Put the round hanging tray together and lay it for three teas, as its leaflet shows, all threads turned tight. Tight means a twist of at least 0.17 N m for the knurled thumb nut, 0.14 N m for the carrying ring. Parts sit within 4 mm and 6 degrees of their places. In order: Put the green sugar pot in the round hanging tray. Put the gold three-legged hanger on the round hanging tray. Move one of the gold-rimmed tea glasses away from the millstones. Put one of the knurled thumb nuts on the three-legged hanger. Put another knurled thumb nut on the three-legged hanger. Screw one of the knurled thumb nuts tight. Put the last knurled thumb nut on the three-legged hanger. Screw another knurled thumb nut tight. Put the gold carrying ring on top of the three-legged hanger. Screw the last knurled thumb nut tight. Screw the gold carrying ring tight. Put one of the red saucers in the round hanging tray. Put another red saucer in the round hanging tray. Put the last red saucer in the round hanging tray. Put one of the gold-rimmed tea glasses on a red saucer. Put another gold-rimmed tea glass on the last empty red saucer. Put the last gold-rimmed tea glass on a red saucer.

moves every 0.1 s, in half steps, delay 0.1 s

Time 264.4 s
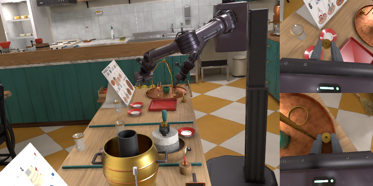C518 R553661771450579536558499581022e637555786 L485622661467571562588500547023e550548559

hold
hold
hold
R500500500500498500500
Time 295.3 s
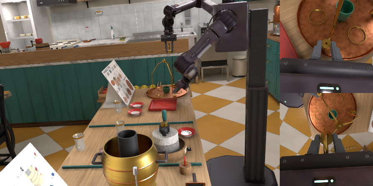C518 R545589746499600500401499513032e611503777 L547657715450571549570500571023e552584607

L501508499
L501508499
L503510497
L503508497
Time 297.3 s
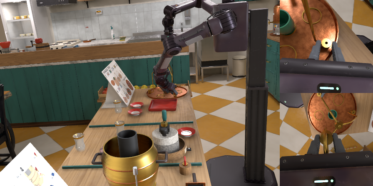C518 R545589746499600500401499513032e611503777 L548660715551570550571499429033e539560624

L501498499499496501500
L503502500499476501500
R503498500 L503508500499450501500
L501506499500426500500
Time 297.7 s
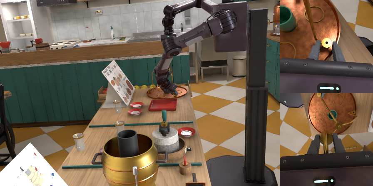C518 R545589746499600500401499513032e611503777 L548661715543571556580499439030e539561622

L500498497501410501500
L498496496501404501500
L499498499500402500500
L499500501500402500500
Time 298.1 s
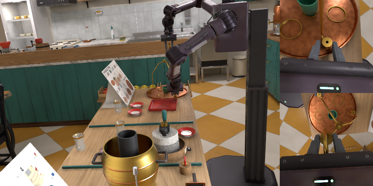C518 R545589746499600500401499513032e611503777 L547662715499571571600499502030e542570603

L500500500499404501500
L500500497499418501500
L500498497501436501487
L500498497501464501500
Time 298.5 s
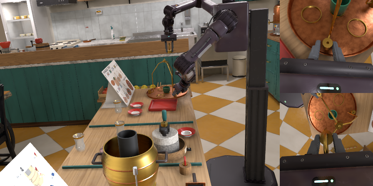C518 R545589746499600500401499513032e611503777 L547662715456571555578499563030e552584604

hold
hold
hold
hold
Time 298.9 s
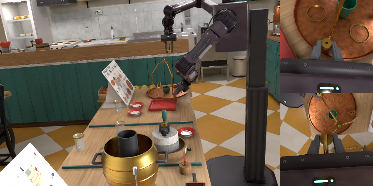C518 R545589746499600500401499513032e611503777 L547661715451571550571499571024e554586607

L503500497499504501500
L501500499500524500500
L501500499500550500490
L501500499500574500500
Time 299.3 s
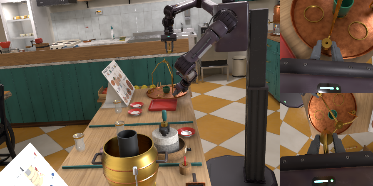C518 R545589746499600500401499513032e611503777 L547661715457571556579499561024e553585605

L501500499500590500500
L503500500500596500500
L504500498499598501500
L504502498499598501500
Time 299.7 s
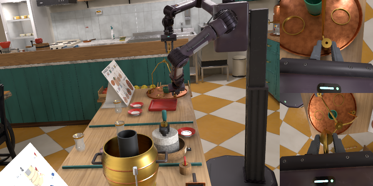C518 R545589746499600500401499513032e611503777 L547661715503570571600499497024e544573601

L503502497499594501500
L503500497500580503500
L501500496500562503510
L501500496500534503506
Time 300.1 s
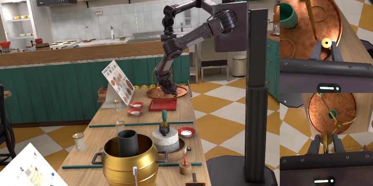C518 R545589746499600500401499513032e611503777 L548662715546570555577499437024e539563618

L500500497500510503500
hold
hold
L503498500500500500500
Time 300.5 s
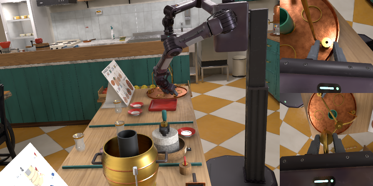C518 R545589746499600500401499513032e611503777 L548662715550571550571500430031e540561625

hold
hold
hold
L501498496
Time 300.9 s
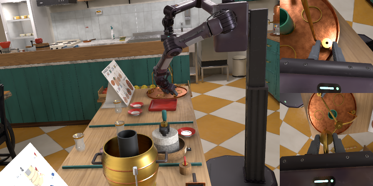C518 R545589746499600500401499513032e611503777 L548662715550571550571499429030e540561625

hold
hold
hold
L504496498501474501500
